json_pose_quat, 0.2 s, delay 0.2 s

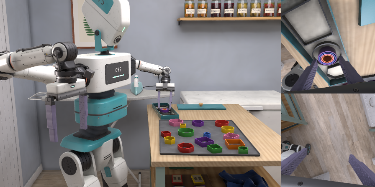R 308 -522 1096, 0 0 -100, 0 -100 0, 128. L 125 585 902, 17 -42 -89, 92 38 0, 65. Base. Camera 975 -1213 1418, -49 85 -21, 87 50 -1
{"right": {"position": [0.308, -0.522, 1.096], "rotation": [0.000, 1.000, 0.000, 0.000], "gripper": 0.128}, "left": {"position": [0.125, 0.585, 0.902], "rotation": [0.194, 0.539, 0.809, -0.131], "gripper": 0.065}, "base": [0.000, 0.000, 0.000]}

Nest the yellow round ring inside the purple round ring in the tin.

{"left": {"position": [0.175, 0.565, 0.946], "rotation": [0.194, 0.539, 0.810, -0.129]}}
